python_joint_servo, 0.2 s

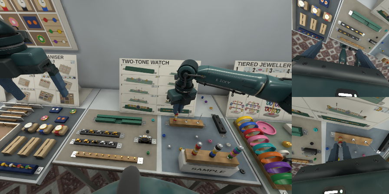R joints 84 46 -86 103 -94 91 45, 462 -199 100, 0 0 -100, 20 -98 0, 14. L joints 114 57 -88 108 -71 107 -126, 403 259 289, 1 0 -100, 0 -100 0, 110. Torso joints 314. Base. Camera 114 -10 492, 76 -9 -64, -11 -99 0
right.servo_j([1.466, 0.801, -1.501, 1.791, -1.646, 1.580, 0.786])
right.gripper.move(0.014)
left.servo_j([1.990, 0.997, -1.536, 1.886, -1.232, 1.860, -2.199])
left.gripper.move(0.110)
torso.move(0.314)
base.move(0.000, 0.000, 0.000)

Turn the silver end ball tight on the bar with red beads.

right.servo_j([1.462, 0.799, -1.502, 1.789, -1.651, 1.578, 1.221])
right.gripper.move(0.000)
left.servo_j([1.986, 0.999, -1.538, 1.890, -1.236, 1.856, -2.199])
torso.move(0.316)
